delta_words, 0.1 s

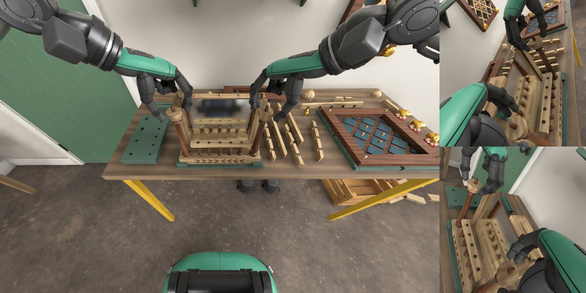R 110 214 281, -12 99 0, -71 -8 70, 44, tips 15 17 125, 24 76 126, 6 76 126, -10 41 62, -22 40 56. L -107 212 278, 9 100 -1, -82 7 -57, 44, tips 15 -17 125, 24 -76 125, 7 -76 125, -10 -41 62, -22 -39 56. Base. Head 0 38. Camera 422, 0 78 63, 100 0 0

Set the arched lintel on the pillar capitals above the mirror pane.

R left 1 up 26 away 9 cw 2 open 6t500497500i500503500m500503500r500500502l501499502 L right 1 up 23 away 13 ccw 3 open 5t500503500i500497500m500497500r500500502l501500502 E501500
